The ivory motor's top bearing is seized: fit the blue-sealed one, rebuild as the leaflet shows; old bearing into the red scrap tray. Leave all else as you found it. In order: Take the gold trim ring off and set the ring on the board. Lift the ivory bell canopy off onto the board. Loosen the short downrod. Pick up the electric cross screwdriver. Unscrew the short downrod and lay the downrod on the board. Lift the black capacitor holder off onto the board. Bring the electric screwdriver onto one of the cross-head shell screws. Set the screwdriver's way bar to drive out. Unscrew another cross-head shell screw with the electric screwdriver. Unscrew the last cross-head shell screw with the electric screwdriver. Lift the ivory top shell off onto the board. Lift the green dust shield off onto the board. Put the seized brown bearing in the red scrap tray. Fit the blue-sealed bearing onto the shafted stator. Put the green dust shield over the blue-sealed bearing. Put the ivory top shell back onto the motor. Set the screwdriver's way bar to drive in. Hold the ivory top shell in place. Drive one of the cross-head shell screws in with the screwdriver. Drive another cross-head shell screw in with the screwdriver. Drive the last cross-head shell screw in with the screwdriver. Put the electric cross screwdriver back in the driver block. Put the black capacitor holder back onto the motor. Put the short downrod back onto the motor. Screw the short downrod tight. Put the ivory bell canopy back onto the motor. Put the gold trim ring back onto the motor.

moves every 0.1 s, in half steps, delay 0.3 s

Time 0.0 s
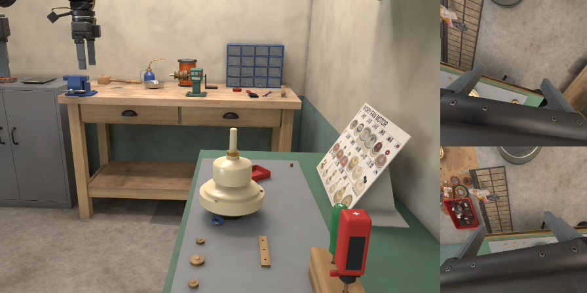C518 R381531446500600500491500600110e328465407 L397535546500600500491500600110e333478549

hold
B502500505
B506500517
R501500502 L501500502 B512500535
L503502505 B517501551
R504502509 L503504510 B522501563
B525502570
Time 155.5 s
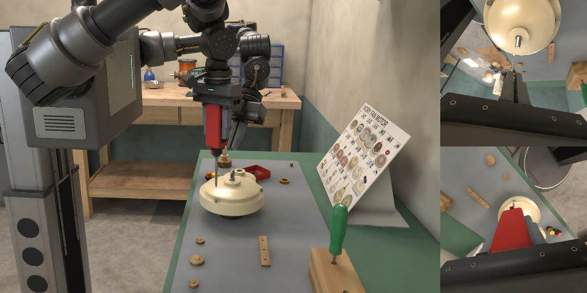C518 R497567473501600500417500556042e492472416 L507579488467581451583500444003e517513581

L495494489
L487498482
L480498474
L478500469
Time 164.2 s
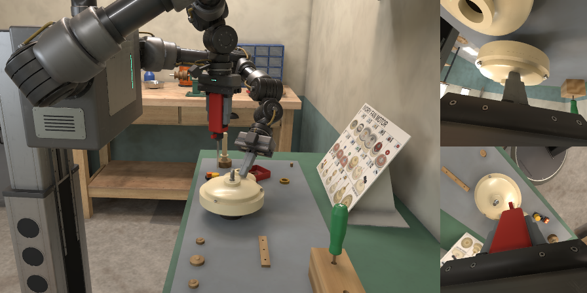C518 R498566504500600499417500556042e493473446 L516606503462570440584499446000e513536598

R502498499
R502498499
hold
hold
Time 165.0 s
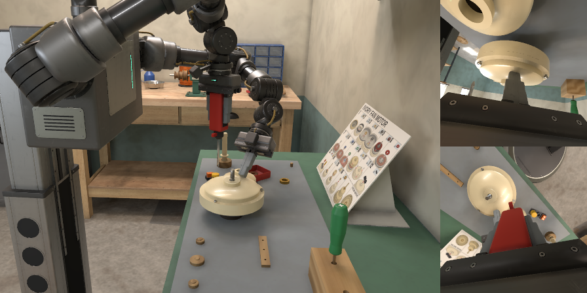C518 R498567509500600500417500556042e493474451 L516606503462570440584499446000e513536598

R500528500
R500524500
R500520500
R500518500
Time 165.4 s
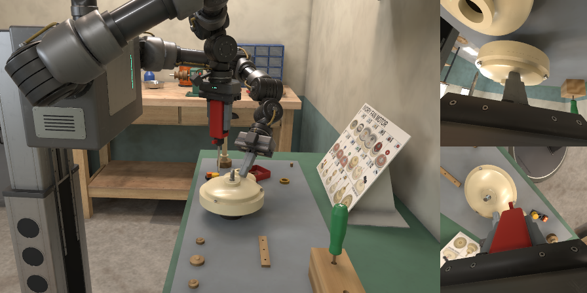C518 R499573509500600500417500556042e495479452 L516606503462570440584499446000e513536598

R501518497
hold
hold
hold
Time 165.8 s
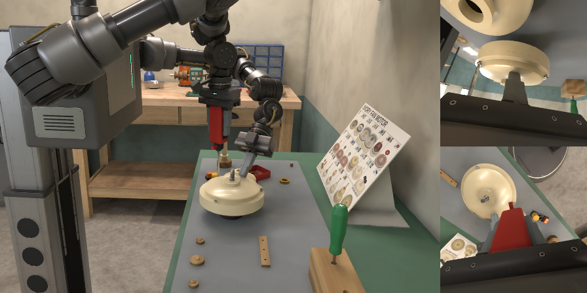C518 R498576509501600500417500556042e496480452 L516606503463571440585499447000e513535598

hold
hold
R501518497
hold
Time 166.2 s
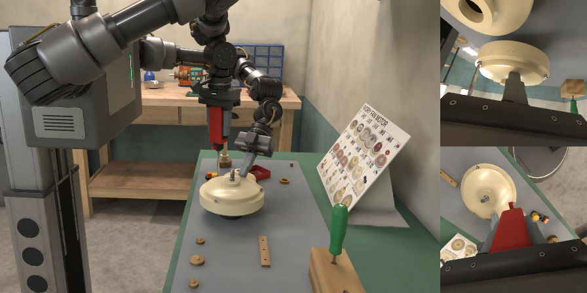C518 R498576509500600500417500556042e496481452 L516606503463571440585499447000e513536598

hold
R503518496
hold
R502518499
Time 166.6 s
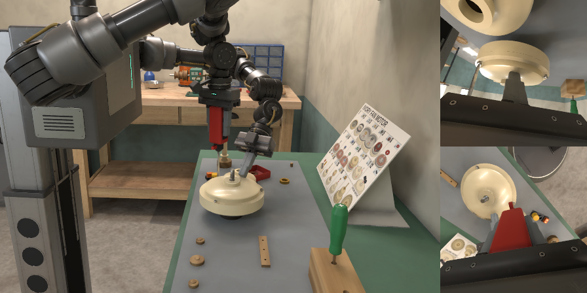C518 R498576509501600500417500556042e496481452 L516606503463571440585499447000e513536598

R502518499
hold
R501518497
hold
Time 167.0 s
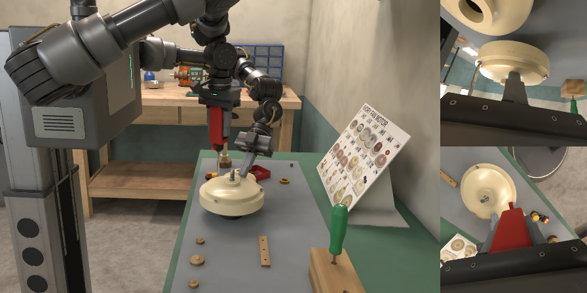C518 R498576509500600500417500556042e496481452 L516606503463571440585499447000e513536598

R503518496
hold
hold
R501518497
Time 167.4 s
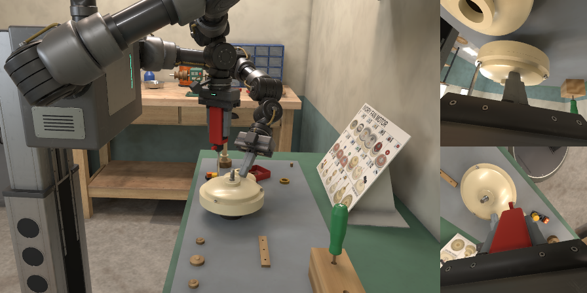C518 R498577509501600500417500556042e496481452 L516606503463571440585499447000e513536598

hold
hold
R502518499
hold
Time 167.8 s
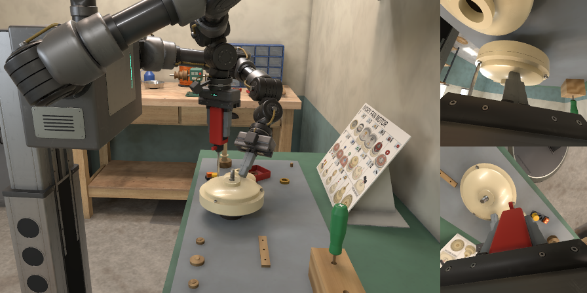C518 R498577509500600500417500556042e496481452 L516606503463571440585499447000e513536598

L499506498
hold
hold
hold
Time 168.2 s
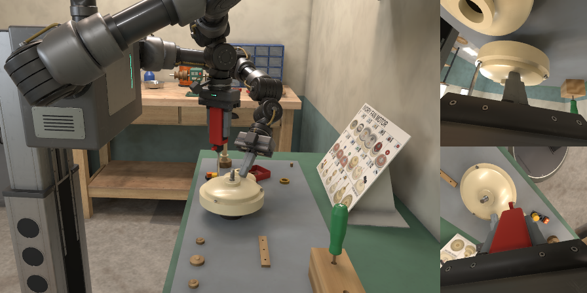C518 R498577509500600500417500556042e496481452 L516606503463571440585499447000e513536598

hold
hold
hold
hold
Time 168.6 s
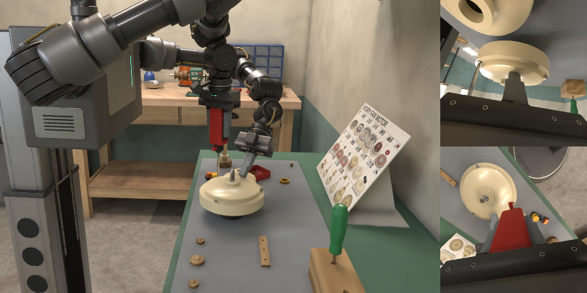C518 R498577509500600500416500555042e496481452 L516606503463571440585499447000e513536598

hold
hold
R501504497
R501488497
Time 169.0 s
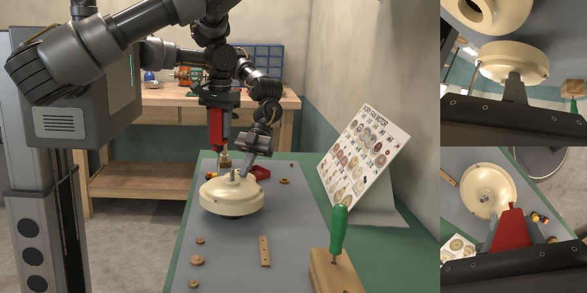C518 R498577509500600500417500555042e496481452 L516606503463571440585499447000e513536598

R503458496e484468495
R506426495e473448487
R518416482e472444476
R536434469e482460464
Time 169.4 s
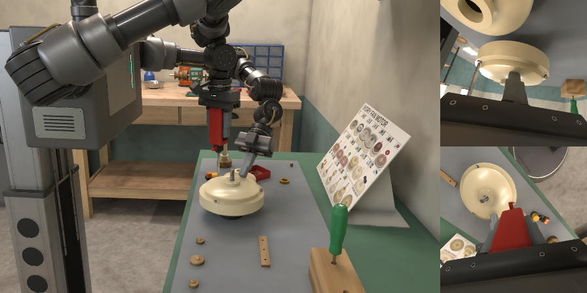C518 R498577509500600500417500556042e496481452 L516606503462570440584499446000e513536598

R561452452e489474456
R579466443e495484455
R588488443e504500464
R588506449e511512477
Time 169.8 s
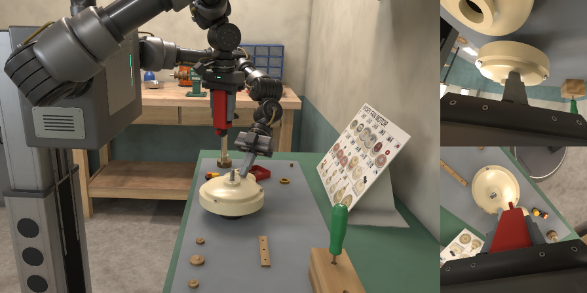C518 R502563506500600500417501556042e492472447 L516606503463571440585499447000e513536598

R581524457e516522487
R570532465e517526494
R544534480e515524499
R520528490e512518501
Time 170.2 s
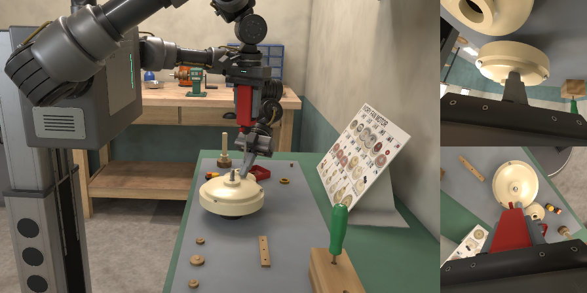C518 R521560493500600500417500556042e493473439 L516606503462570440584499446000e513536598

R505516497e504508500
hold
hold
hold
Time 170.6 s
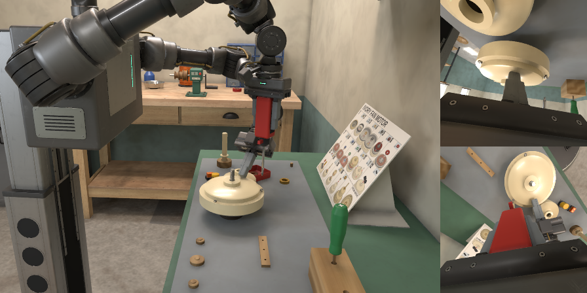C518 R529566490500600500417500556042e496476439 L516606503462570440584500446000e513536598

R500512500
R500524500
R499534498
R499532498502500499500
